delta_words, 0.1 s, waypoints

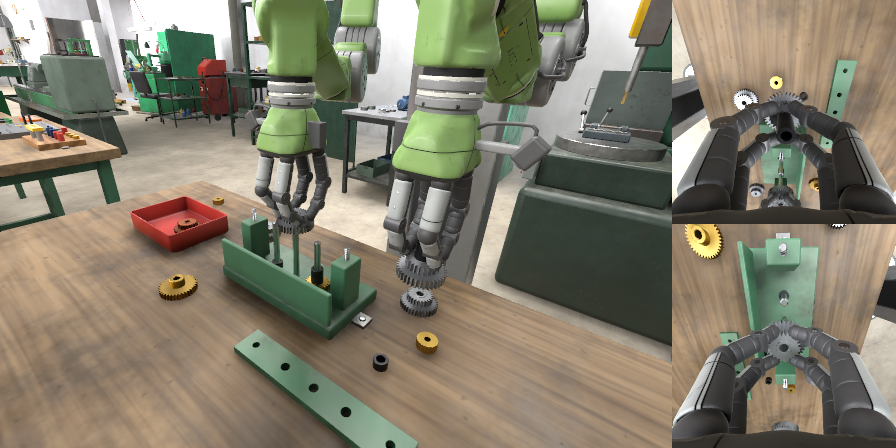R -55 199 449, 0 100 0, 61 0 79, 9, tips 19 -12 145, 18 13 145, -18 13 145, -18 -13 145. L 104 184 323, 0 100 0, -62 0 -79, 9, tips 20 11 146, 18 -14 146, -18 -5 143, -18 7 144. Base. Camera 1176, 1 44 90, 100 -3 0

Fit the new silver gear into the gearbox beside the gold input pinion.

R down 30 tipaway 0 close 8t499514493i500477489m500477489r500523489 L up 2 tipaway 0 close 8t499492496i500516493m500506497r500492496 B501500500
